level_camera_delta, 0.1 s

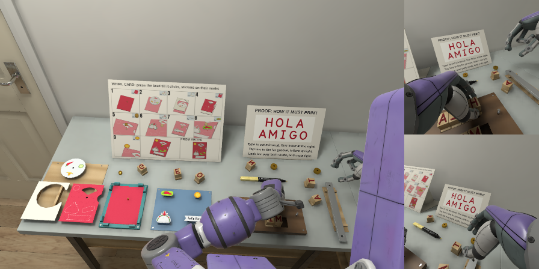R 494 764 541, -48 87 8, -10 -14 99, 36, tips 15 21 125, 24 72 125, 6 72 125, -10 41 66. L 300 835 462, 43 90 -2, -5 0 -100, 22, tips 14 -28 125, 24 -65 125, 6 -65 126, -10 -43 56. Base. Camera 894, 3 74 67, 100 -5 0

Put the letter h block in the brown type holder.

R500500500500500500501t500499500m500500500r500500500 L500505501500500500485t500491498i500504499m500506498r500500500 B500500500
